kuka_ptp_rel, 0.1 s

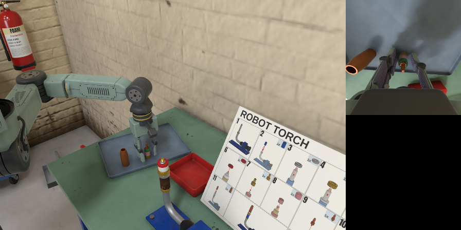R joints -48 90 91 121 90 89 47, 633 -91 24, 0 0 -100, 87 -50 0, 36. Torso joints 617. Base. Camera -3 -650 673, 71 49 -51, 53 -84 -7

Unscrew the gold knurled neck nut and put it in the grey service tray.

PTP_REL {A1 0.02, A2 0.93, A3 -1.61, A4 -0.15, A5 -1.66, A6 0.90, A7 3.26}
